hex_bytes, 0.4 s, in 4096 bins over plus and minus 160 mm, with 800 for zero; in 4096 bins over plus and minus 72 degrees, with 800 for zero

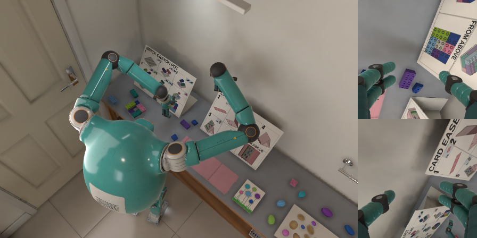R 241 1115 916, 22 86 46, -19 50 -84, 67, tips 0 -43 145, 12 41 146, -12 41 147. L -21 1396 919, 22 96 17, 39 -25 89, 66, tips 0 42 146, 12 -41 147, -12 -41 147. Base. Camera 2281, 2 85 52, 100 -2 0

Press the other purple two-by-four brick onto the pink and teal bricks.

8008008008008008007758008008008008008008008008004067C89E194686D9DE791800800800800800800800800800800800800
